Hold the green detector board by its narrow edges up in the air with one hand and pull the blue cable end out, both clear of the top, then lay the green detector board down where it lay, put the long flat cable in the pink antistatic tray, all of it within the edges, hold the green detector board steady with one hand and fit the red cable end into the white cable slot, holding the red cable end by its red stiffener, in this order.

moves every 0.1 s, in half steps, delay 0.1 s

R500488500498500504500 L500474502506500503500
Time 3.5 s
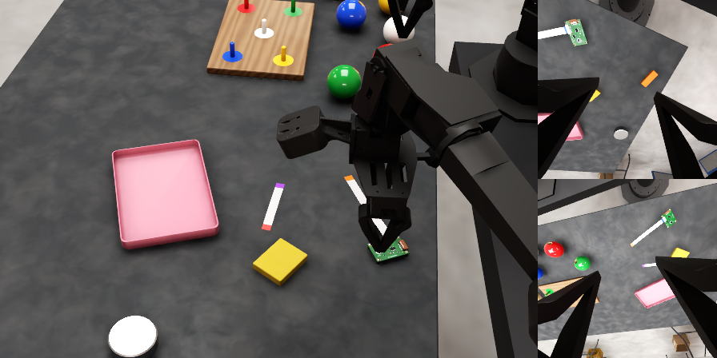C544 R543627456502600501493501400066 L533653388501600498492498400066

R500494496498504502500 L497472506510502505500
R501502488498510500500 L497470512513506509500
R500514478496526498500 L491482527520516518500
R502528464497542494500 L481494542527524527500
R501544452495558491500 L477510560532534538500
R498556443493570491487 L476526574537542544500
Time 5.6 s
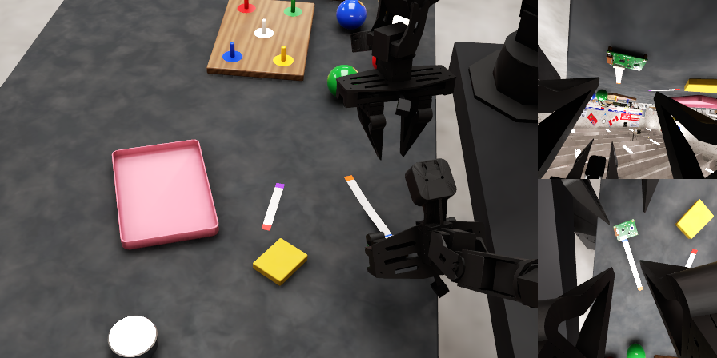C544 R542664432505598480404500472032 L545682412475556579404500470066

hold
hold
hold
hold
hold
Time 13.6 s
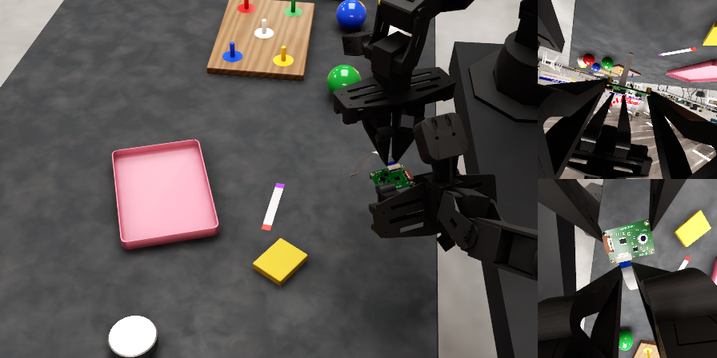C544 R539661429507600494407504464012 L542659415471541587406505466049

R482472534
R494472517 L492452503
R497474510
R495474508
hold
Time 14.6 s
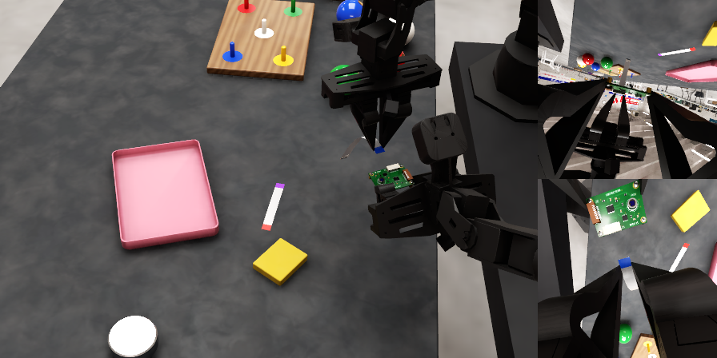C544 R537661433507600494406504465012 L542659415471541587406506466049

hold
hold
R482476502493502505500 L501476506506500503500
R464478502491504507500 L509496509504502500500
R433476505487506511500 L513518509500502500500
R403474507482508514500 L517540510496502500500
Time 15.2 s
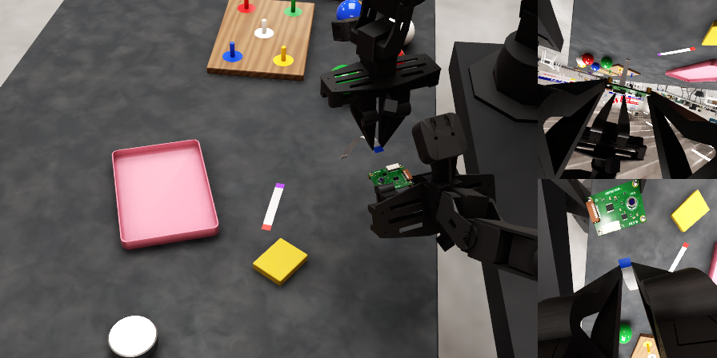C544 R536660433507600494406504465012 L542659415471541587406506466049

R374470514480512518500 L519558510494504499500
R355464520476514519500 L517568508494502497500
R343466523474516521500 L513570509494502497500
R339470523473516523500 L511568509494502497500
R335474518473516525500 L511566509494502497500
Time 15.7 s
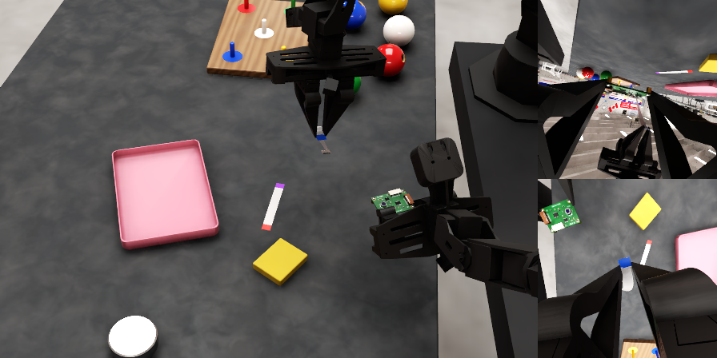C544 R515657436498598482404492472012 L544673416473546584406505466049

R332478514473516525500 L511560511496502500500
R333482514473514525500 L506544515498502500500
R339486519475514525500 L504528517
R351490520477514526500 L502510516
R369492520479514524500 L500496516506502503500
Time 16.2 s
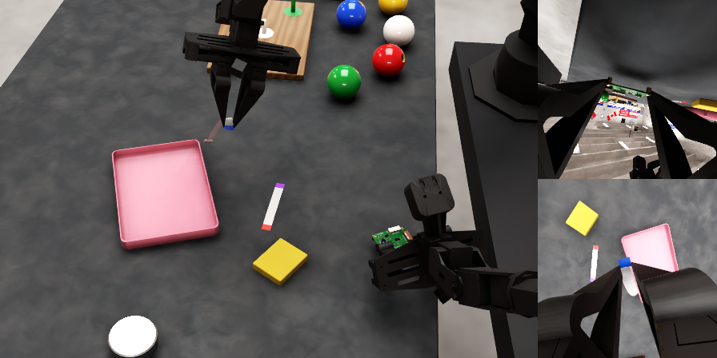C544 R484658439483593467404476484012 L546689415474553581406505466049

R398488515484510520500 L500486518
R429484508488508515500
R457478503
L500478514506502503517
hold
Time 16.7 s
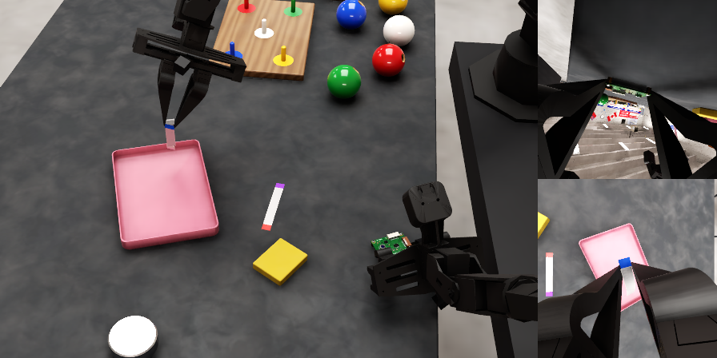C544 R465661442472588461406467493012 L546692415474553581406505467049

L500478514
R492472501
hold
hold
hold
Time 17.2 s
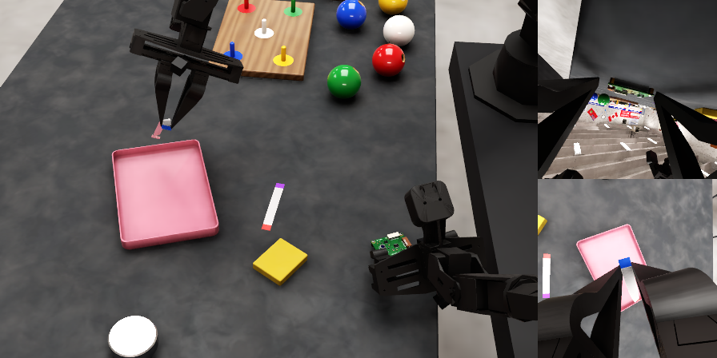C544 R465661441472588461406467493012 L546692415475553581406505468066

hold
hold
hold
hold
hold
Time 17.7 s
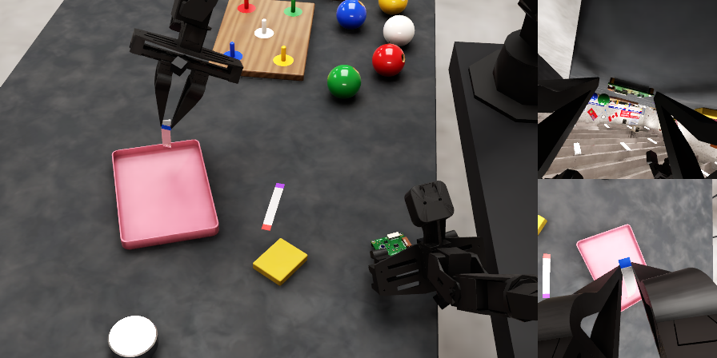C544 R465661441472588461406467493012 L546692415475553581406505468066

hold
hold
hold
R497484494498500504500
R499496488498498502500
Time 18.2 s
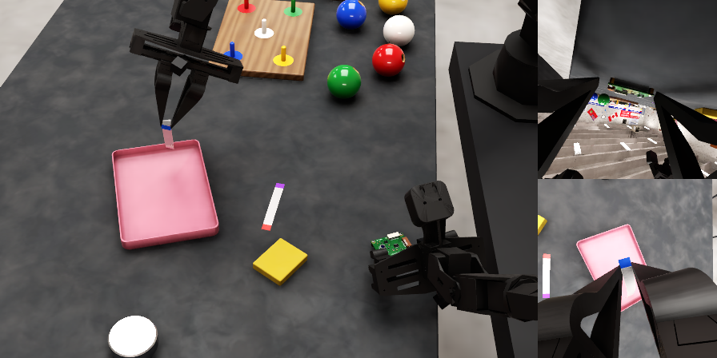C544 R465661441472588461406467493012 L546692415475553581406505468066

R502508482500498502500
R504518478500498502500
R507530469500498502500
R510544461500498500500
R509550455
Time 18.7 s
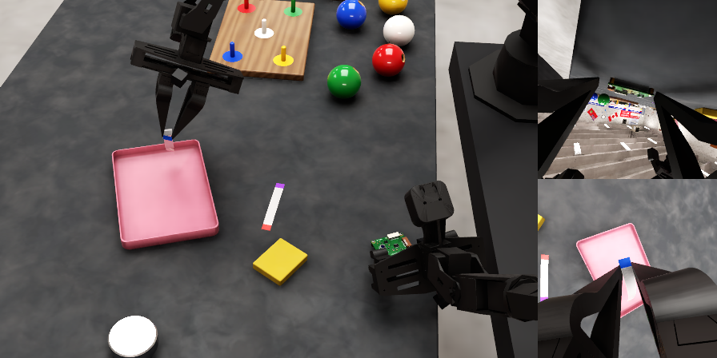C544 R465665440473588461406468493012 L546692415475553581406505468066

R507548453
R501544452
R497542453
R494542461
R493538469500500504500
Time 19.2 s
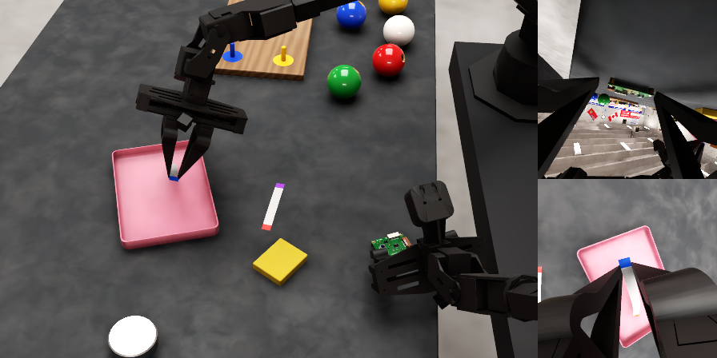C544 R467680432475589462405470492012 L546692415475553581406505468066

R491530475500500504500
R490524481
R492516483498500504500
R494506483498500504500
R496498485
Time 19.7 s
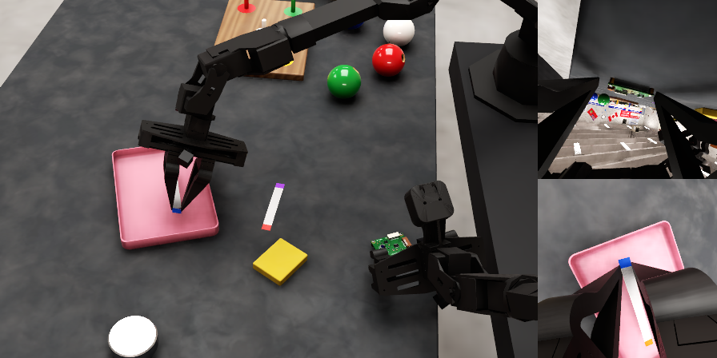C544 R467691429477590463404472492012 L546692415475553581406505468066

R496492485498498504500
hold
hold
hold
hold
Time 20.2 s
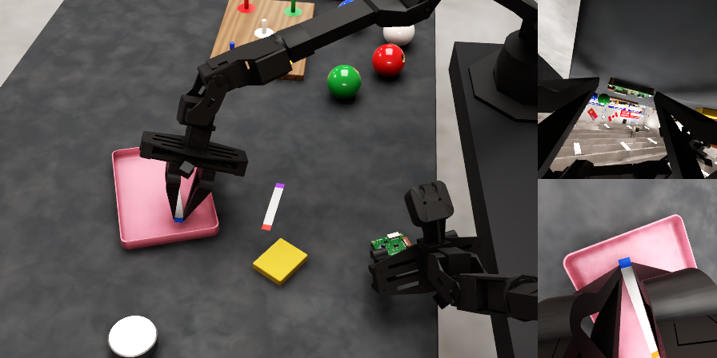C544 R468694429478590463404473491012 L546692415475553581406505468066

R493474487497500506512
hold
hold
hold
R491470489
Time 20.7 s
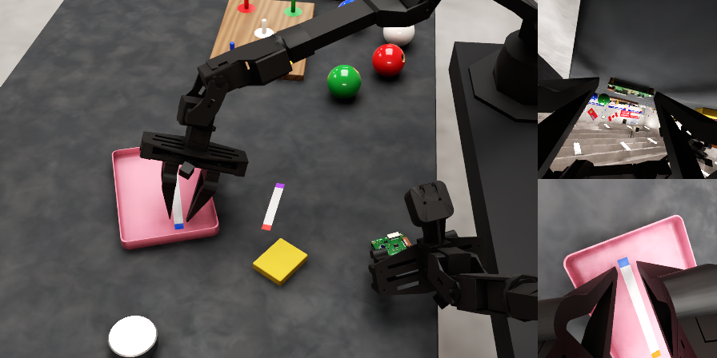C544 R468694429478590463404473491024 L546692415475553581406505468066

R489450489495500508500
R489426487495500510500
R489410487
R493394487497502510500
R507382487501504508500
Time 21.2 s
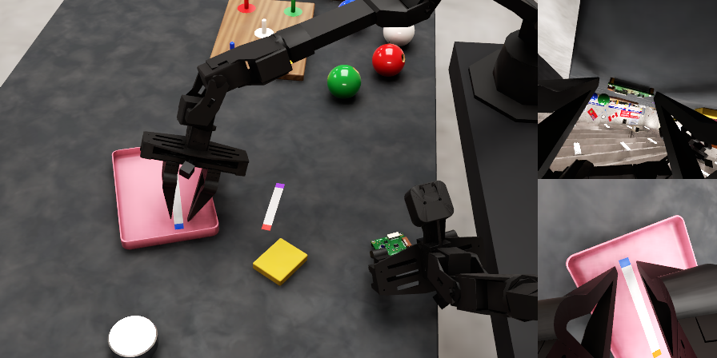C544 R468693429479591464404474492024 L546692415475553581406505468066

R530384487508508503500
R560400488517514494500
R590422490526520485506
R612444492532526479500
R619462493535528476514
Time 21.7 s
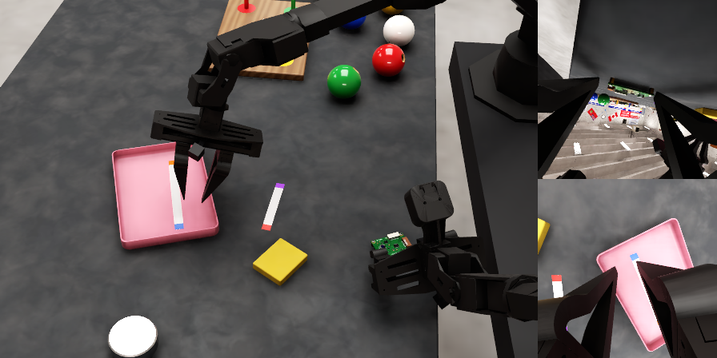C544 R476683429482595474402481498028 L546692415475553581406505468066

R611478494533526477500
R595492494528522479500
R569508497520516484500
R544518499513510489500
R520516498
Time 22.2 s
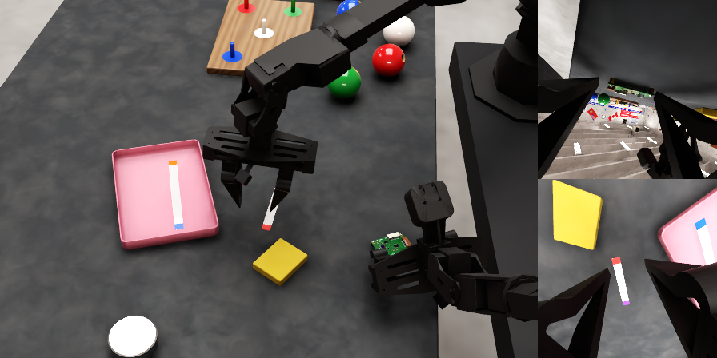C544 R498687429500600498401500513042 L546692416475553581406505468066

R508512497
R502506496
R499498494500500502500
R499492494
hold
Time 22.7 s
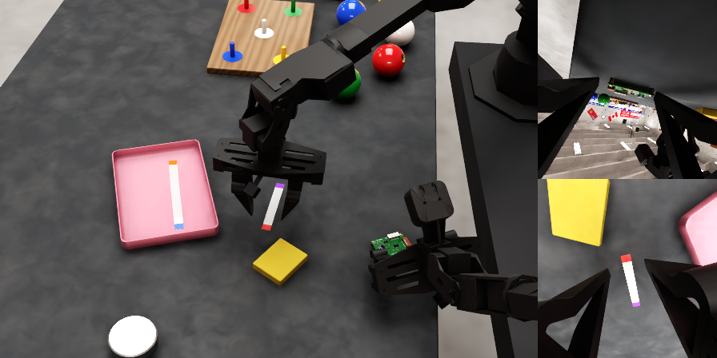C544 R501691430503600502401502516042 L546692416475553581406505468066

hold
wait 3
R495478493495504506500
R490472495493508507500
R492478497491510507500
R492484499489512507500
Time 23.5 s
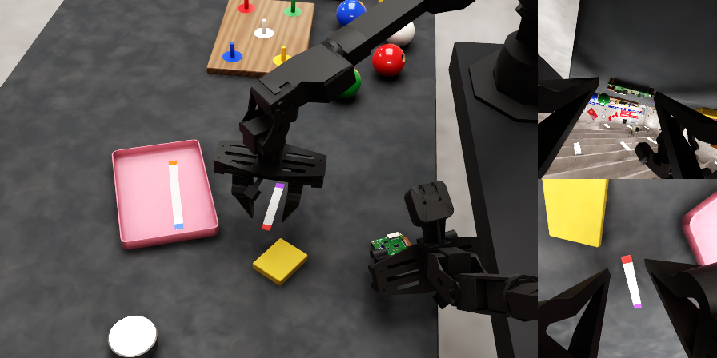C544 R501692429503600501402502518042 L546692416475553581406505468066

R494496503491510507500
R491502507493508505500
R491498505
R492492503
R492492503498504504500
